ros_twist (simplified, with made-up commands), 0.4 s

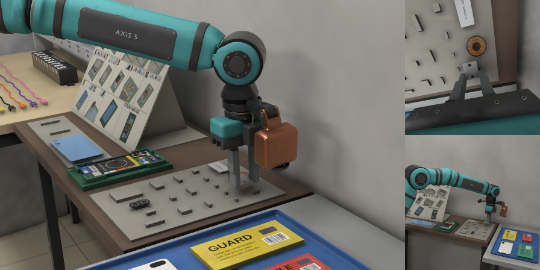R 538 -671 37, 0 0 -100, 96 -27 0, 29. Camera -235 -1386 504, 64 68 -34, 71 -70 -6

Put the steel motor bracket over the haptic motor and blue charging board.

twist: {linear: {x: -0.095, y: 0.203, z: 0.020}, angular: {x: 0.00, y: 0.00, z: 0.00}}
gripper: {position: 0.027}
